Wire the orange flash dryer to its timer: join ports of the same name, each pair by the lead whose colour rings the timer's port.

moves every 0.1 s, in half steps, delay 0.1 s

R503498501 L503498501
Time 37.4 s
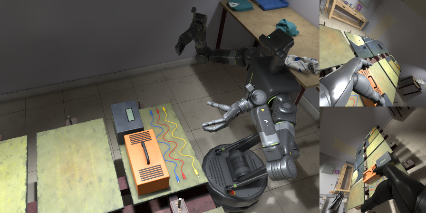C547 R544711557513513402407535492096t515488623i521606624m504606625r487607622l472604602e580772622 L557718441407523528525482595096t515512623i521394624m504394625r487393622l472396602e631746393

B503501506
B511505521
B520509538
B525511546
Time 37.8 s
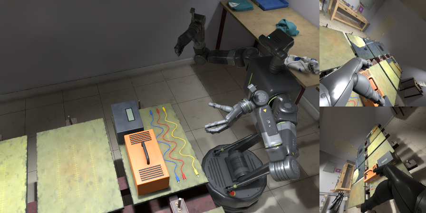C547 R542711552517512402407535488096t515488623i521606624m504606625r487607622l472604602e576772619 L559717437406523524521482596096t515512623i521394624m504394625r487393622l472396602e633746391

B522509541
B515506527
hold
hold
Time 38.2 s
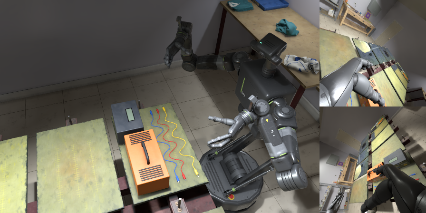C547 R529712532527513405409536479096t515488623i521606624m504606625r487607622l472604602e556772603 L558719420404524515510481598096t515512623i521394624m504394625r487393622l472396602e640746384

hold
hold
hold
hold
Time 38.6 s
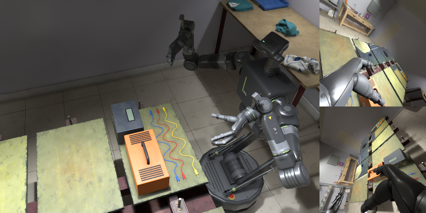C547 R532711535527512404409535479096t515488623i521606624m504606625r487607622l472604602e557772604 L561718422404523515511482598096t515512623i521394624m504394625r487393622l472396602e640746384

R497500497 L497500497
hold
hold
hold
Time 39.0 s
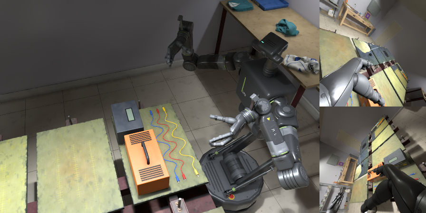C547 R530711534527513405409535479096t515488623i521606624m504606625r487607622l472604602e557772603 L560718421404523515511482598096t515512623i521394624m504394625r487393622l472396602e640746384

Li499500500m500505500r500501500
Li497500500m500529496r500518501l500505503
Li495500500m501554477r501547490l503533506
Li495500500m502553460r502563461l507560489
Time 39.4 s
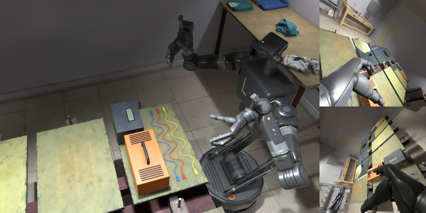C547 R531711534527513405409535479096t515488623i521606624m504606625r487607622l472604602e557772603 L560718422404523515511482598088t515512623i518395624m504424620r488414622l472405607e640746384

Lm502533455r502546449l507558460
Lm501511470r501519456l502531454
Lr501503479l501507471
Ll500499488
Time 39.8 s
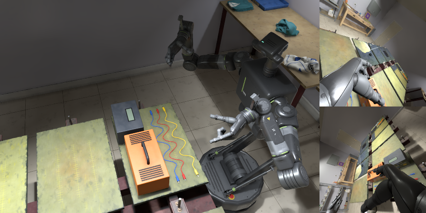C547 R531711534527513405409535479096t515488623i521606624m504606625r487607622l472604602e557772603 L560718422404523515511482598072t515512623i515395624m506456576r489459570l478462567e640746384

Lr501500498
Ri499500500m500495500r500499500 Ll500499497
Ri497500500m500471496r500482501l500495503 Ll501500499
Ri495500500m501446477r501452490l503467506
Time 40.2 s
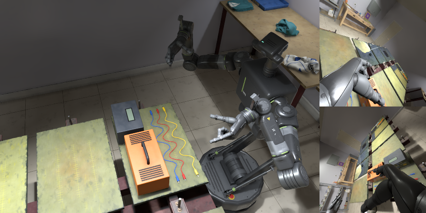C547 R531711534527513405409535479096t515488623i521606624m504603625r487606622l472604602e557772603 L560718422404523515511482598072t515512623i515395624m506456575r490460567l478461560e640746384

Ri495500500m502446460r502437461l507440489
Rm502467455r502455449l507442460
Rm501489470r502481459l502469454
Rr501497482l501494468
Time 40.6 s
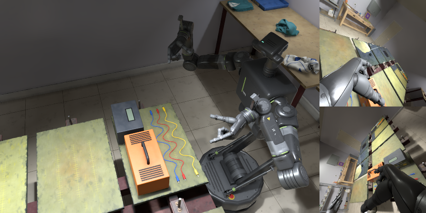C547 R531711534527513405409535479072t515488623i515605624m506544582r489541580l478539581e557772603 L560718422404523515511482598072t515512623i515395624m506456575r491460566l479461560e640746384

Rr500499496l501500491
Rr500500495l501500496
hold
Rl500500498
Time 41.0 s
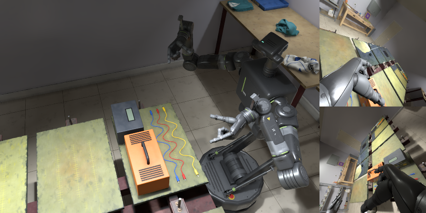C547 R531711534527513405409535479072t515488623i515605624m506544575r490540568l479539561e557772603 L560718422404523515511482598072t515512623i515395624m506456575r491460566l479461560e640746384

Rl500500499
L497504503498502496500
L488514508493504490500
L474528512487508482500
L464540518482512475500e478494505
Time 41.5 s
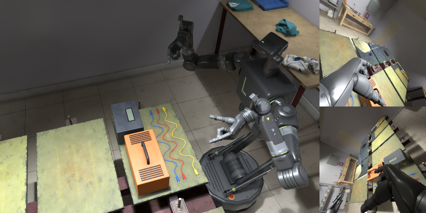C547 R531711534527513405409535479072t515488623i515605624m506544575r490540566l479539560e557772603 L559719422405527516511483598072t515512623i515395624m506456575r491460566l479461560e639746384

L456556524476516467500e470496507
L451568529468520459500e463492510
L447584533463524453500e454494514
L448594535457528449500e454492514
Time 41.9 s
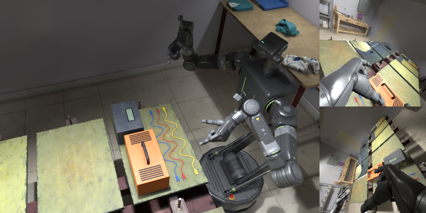C547 R531711534527513405409535479072t515488623i515605624m506544575r490540566l479539560e557772603 L551731427415550519520496598072t515512623i515395624m506456575r491460566l479461560e633745386

L452604535454532446500e448492521
L458610532449534442500e446488522
L465614529446536439500e444486526
L474618520443538438500e448482526
